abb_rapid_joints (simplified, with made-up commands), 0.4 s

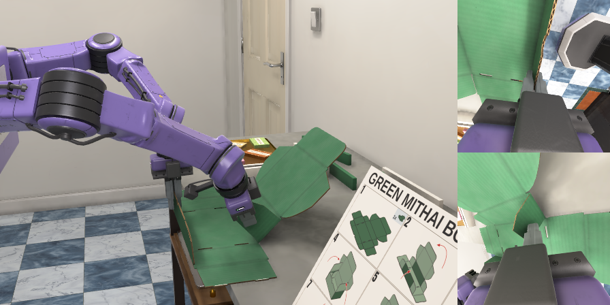R joints 102 39 52 84 -50 -32 38, 632 -153 60, 36 46 -81, 1 -87 -49, 0. L joints 99 17 63 92 -61 -77 4, 490 26 47, 3 0 -100, -100 -2 -3, 7. Torso joints 757. Base. Camera 376 -1270 539, 18 94 -27, 98 -20 -3
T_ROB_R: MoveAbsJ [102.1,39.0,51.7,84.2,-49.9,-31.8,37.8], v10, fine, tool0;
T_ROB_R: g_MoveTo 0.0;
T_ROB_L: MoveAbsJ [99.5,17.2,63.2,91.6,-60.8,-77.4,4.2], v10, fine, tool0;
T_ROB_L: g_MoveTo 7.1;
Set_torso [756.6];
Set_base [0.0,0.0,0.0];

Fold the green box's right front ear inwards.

T_ROB_R: MoveAbsJ [96.8,46.2,59.0,82.5,-41.2,-37.1,26.5], v80, fine, tool0;
T_ROB_L: MoveAbsJ [99.1,17.1,63.1,91.3,-60.7,-77.4,3.8], v10, fine, tool0;
T_ROB_L: g_MoveTo 0.0;
